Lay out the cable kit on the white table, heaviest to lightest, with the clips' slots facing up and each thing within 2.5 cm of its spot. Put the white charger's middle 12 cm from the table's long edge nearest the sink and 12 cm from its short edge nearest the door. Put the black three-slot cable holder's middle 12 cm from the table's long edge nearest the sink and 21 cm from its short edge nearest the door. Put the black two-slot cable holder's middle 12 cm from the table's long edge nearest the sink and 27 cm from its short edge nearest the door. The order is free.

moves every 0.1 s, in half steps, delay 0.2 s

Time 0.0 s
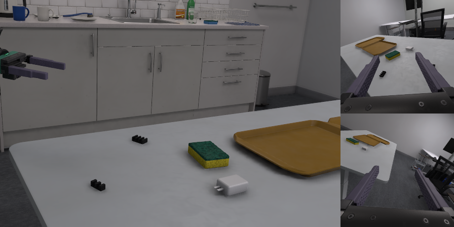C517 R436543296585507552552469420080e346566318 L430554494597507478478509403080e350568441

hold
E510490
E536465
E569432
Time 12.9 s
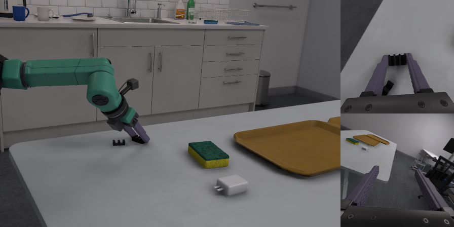C517 R437543296585507552552469420080e346566318 L484603515539572557582501443039e388554485

L485456493500508500500e482446534
L482458490500512500500e475454526
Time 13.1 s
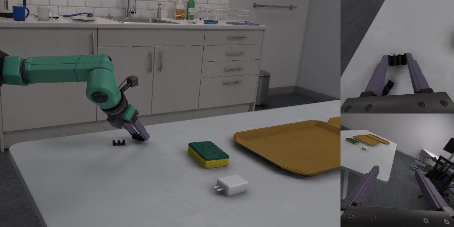C517 R437543296585507552552469420080e346566318 L483600515540572557582501443039e387550488

L483466489500510500500e476472513
L489478491500506500500
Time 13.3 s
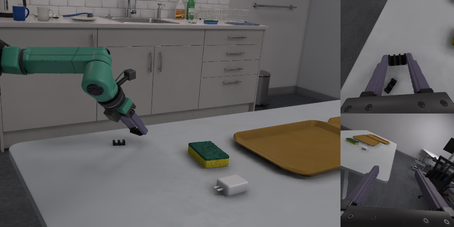C517 R437543296585507552552469420080e346566317 L481595514542572555579500439039e385545491

L495490496
hold
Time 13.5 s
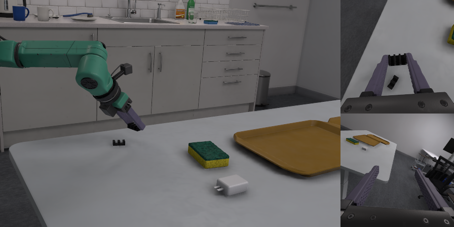C517 R436542296585507552552469420080e346566318 L480593513544572554577500437039e383543492

hold
L484494491500506500500
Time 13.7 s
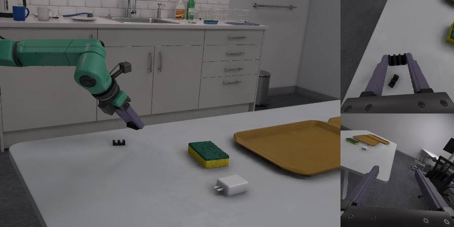C517 R436543296585507552552469420080e346566318 L480592513544572554577500437039e383543492

L466486479498512499500
L445486466498518499500
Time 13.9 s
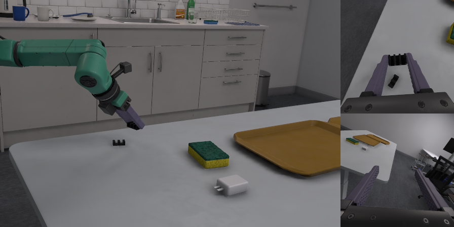C517 R437543296585507552552469420080e346566318 L479592512545572553576500435039e381543492

L433494459500524500500
L428510458502530501500
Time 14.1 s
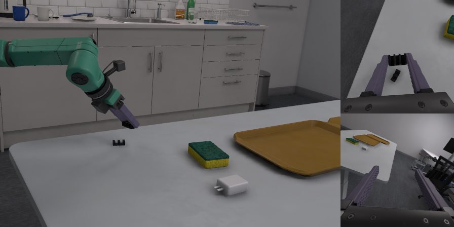C517 R437543296585507552552469420080e346566318 L474591509548572549572499430039e373544490

L433526459500532500500e402514443
L448544469500526500500e422528434
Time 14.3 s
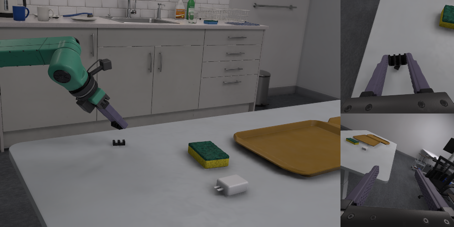C517 R436543296585507552552469420080e346566318 L466591504553572544564500423039e362545486

L464554477500518500500e449532439
L482550487500510500500e475530455
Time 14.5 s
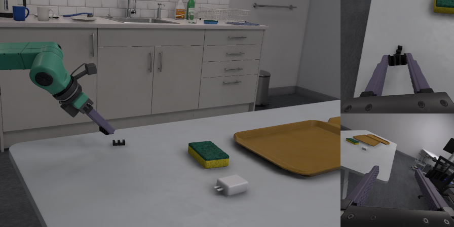C517 R436542296585507552552469420080e346566318 L460596500558572538555500417039e353548479

L495536493e492520475
L500518497e499510492
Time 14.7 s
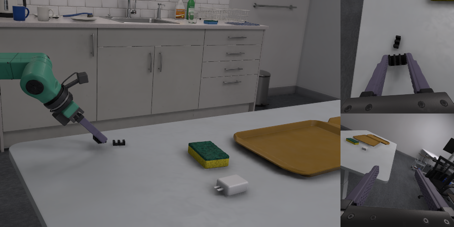C517 R436543296585507552552469420080e346566318 L457601499559572536552500415039e350551473

L500506500500500500515
hold
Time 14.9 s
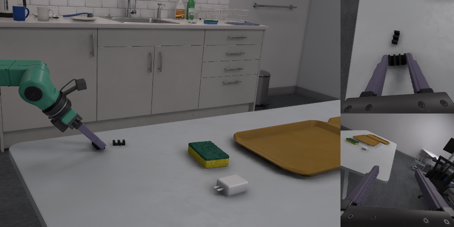C517 R436543296585507552552469420080e346566318 L457604498559572536552500414039e350552472

hold
L500502500
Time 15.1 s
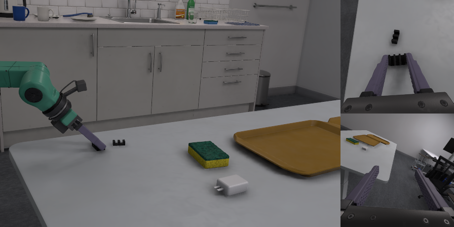C517 R436543296585507552552469420080e346566317 L457604498560572536552500414053e350552472

hold
hold
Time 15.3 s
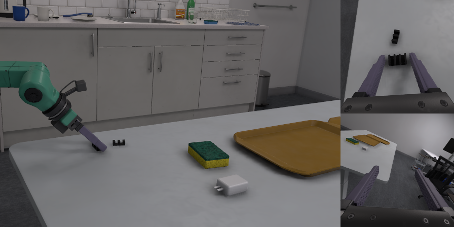C517 R436542296585507552552469420080e346566317 L457604498559572536552500414054e350552472

L500498500
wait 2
L504476495
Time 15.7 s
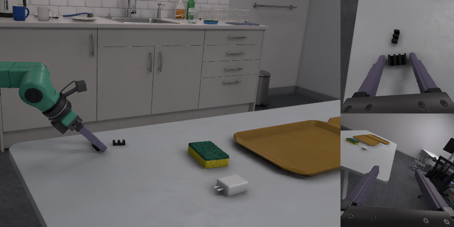C517 R436543296585507552552469420080e346566317 L457604498560572536552500414054e350553472

L513454488
R500500500 L541444477
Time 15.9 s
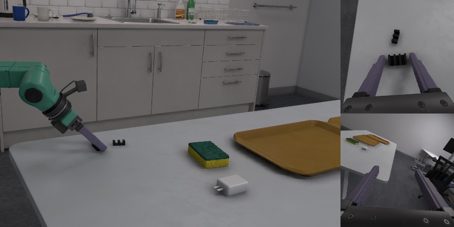C517 R436542296585507552552469420080e346566317 L458602498559572536552500414054e350552472

L572444467500500500517
L592454463e599514547
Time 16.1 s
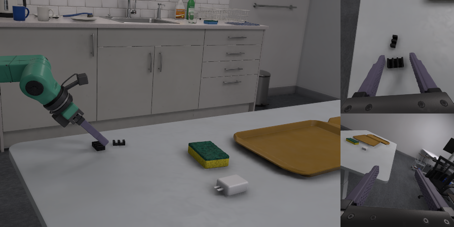C517 R436542296585507552552469420080e346566318 L461596496560572536552500414054e353553474

L599464461
L599472458
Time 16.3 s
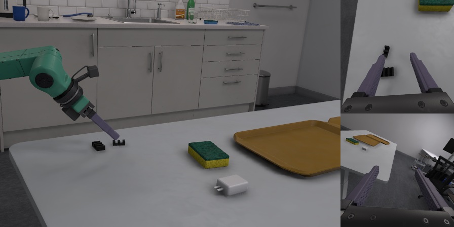C517 R436543296585507552552469420080e346566318 L471591492559572536552500414071e364555479

L598478455
L599484451
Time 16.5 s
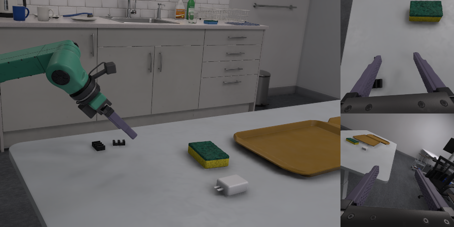C517 R437543296585507552552469420080e346566318 L482588487559572536552500415071e377556483

L599488445e612494495
L597494441e608486487
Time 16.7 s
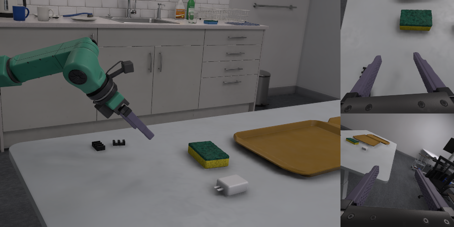C517 R436543296585507552552469420080e346566318 L493587482559572537552501415071e390556484

L596498440e602486476
L592502434e596488464
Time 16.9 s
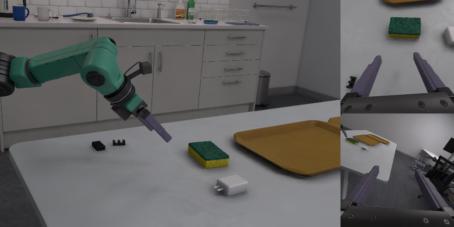C517 R437543296585507552552469420080e346566318 L504586477559572537552501415071e402554482

L591506430e591484454
L589510426e588480446
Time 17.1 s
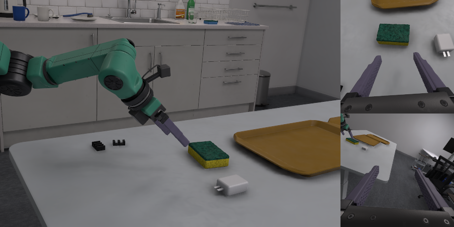C517 R437543296585507552552469420080e346566318 L514586470559572537553501415071e413553478

L586516423e582472441
L582524425e576466436
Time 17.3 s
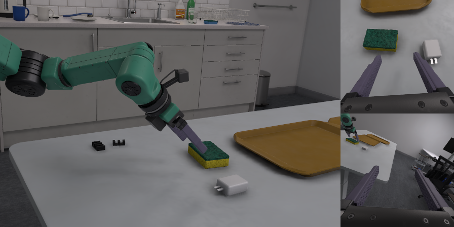C517 R437543296585507552552469420080e346566318 L523587463558572537553501415071e423551472

L572532433e567466431
L553534453500502497500e546476442
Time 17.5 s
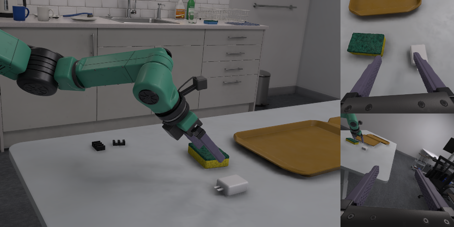C517 R437543296585507552552469420080e346566318 L533590456559572537553501415071e432547465

L533532470e526486457
L516522484e511496475
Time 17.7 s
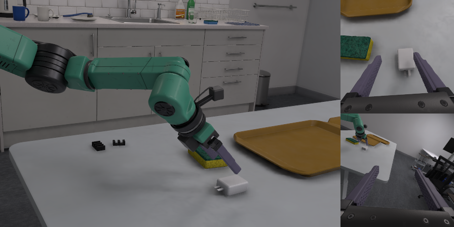C517 R437543296585507552552469420080e346566318 L539593451559572538553501415071e437544459

Le502500491
hold
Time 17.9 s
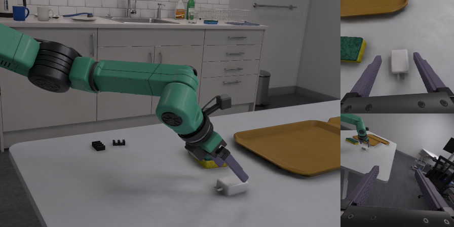C517 R437543296585507552552469420080e346566318 L541596450559571537553501415071e439543456

hold
hold
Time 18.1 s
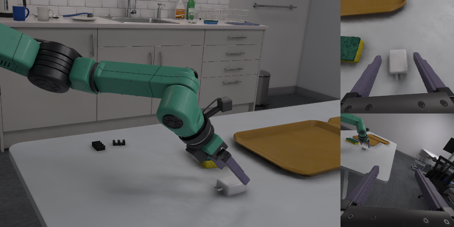C517 R437543296585507552552469420080e346566318 L541596449560571537552500415071e439543456

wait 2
L496498499
hold
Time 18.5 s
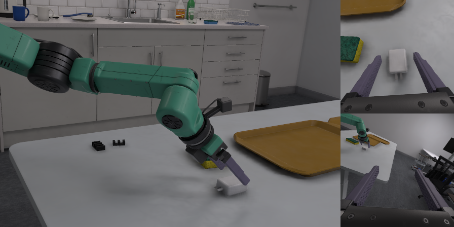C517 R437543296585507552552469420080e346566318 L541596449560571537552500415071e439543456

hold
hold
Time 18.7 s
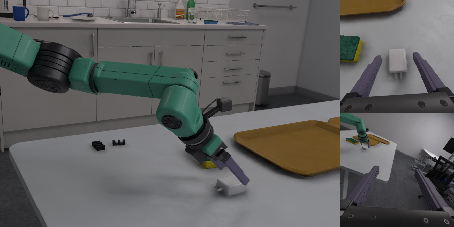C517 R437543296585507552552469420080e346566318 L541596449560571537552500415071e439543456

L502514504500502500500
L506530505e505492491
L506534505e512486486
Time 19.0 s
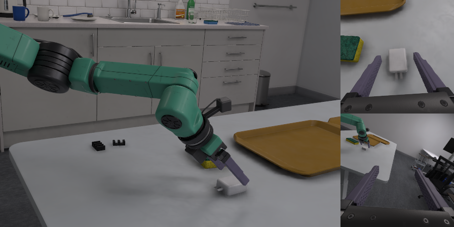C517 R437543296585507552552469420080e346566318 L541596449560571536552500415071e439543456

L506526505498500499500e508490488
L502514504
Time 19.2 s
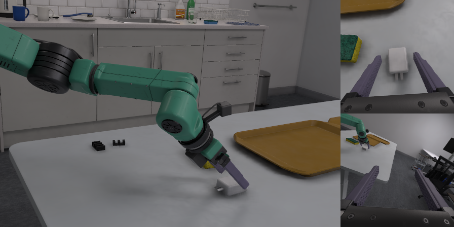C517 R437543296585507552552469420080e346566318 L542601450560571536551500414071e440542454

hold
hold
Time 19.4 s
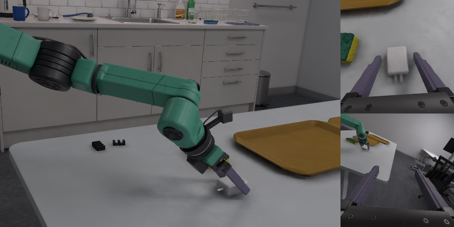C517 R437543296585507552552469420080e346566318 L543603450560571536551500414071e440542453

L497498500500500500460
L497498500500500500460
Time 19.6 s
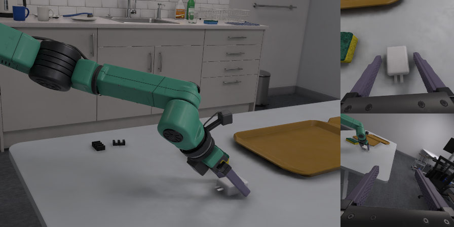C517 R437543296585507552552469420080e346566318 L542603450560571536551500414071e440542453

L499498502500500500460
L499498502500500500460
L497498500500500500460
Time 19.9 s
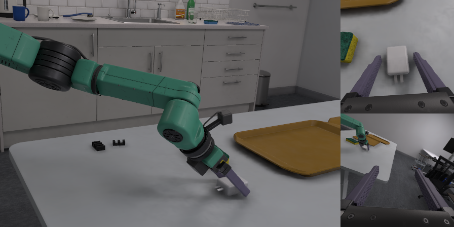C517 R437543296585507552552469420080e346566318 L542603450560571536551500414053e440542453

L497498500500500500490
L499496502500500500490
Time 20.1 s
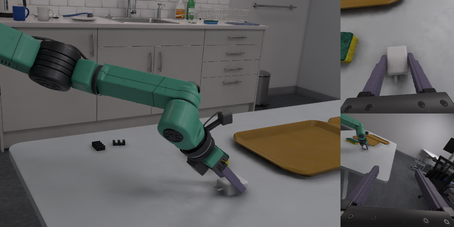C517 R437543296585507552552469420080e346566318 L542603450560571536551500414044e440542453

L496482502500500500490
L492464504500498500500e500482521
L485456508501490498500e503472521
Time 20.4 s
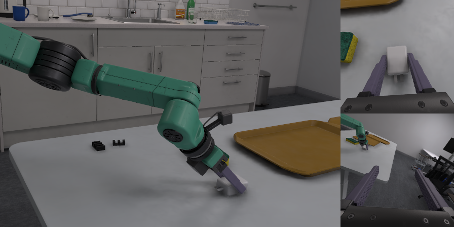C517 R437543296585507552552469420080e346566318 L542603450560572536551500414044e440541454

L478456510500482500500e503472515
L477464509500484500500e502478513
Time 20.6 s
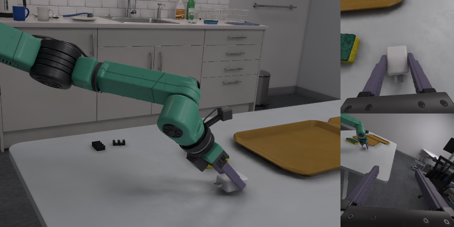C517 R437543296585507552552469420080e346566318 L542599451560571537553500415044e440538457

L479476509500488500500e501484511
L489486507
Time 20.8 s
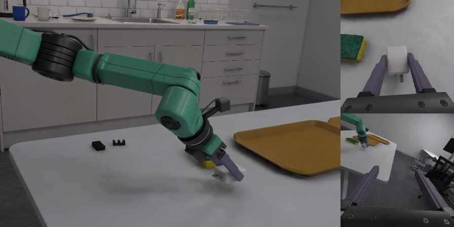C517 R437543296585507552552469420080e346566318 L539594452557571541558500419044e441536459

hold
hold
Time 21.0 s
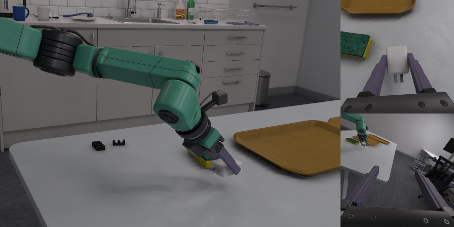C517 R437543296585507552552469420080e346566318 L537592452556571543561500421044e440535460

L498498499
hold
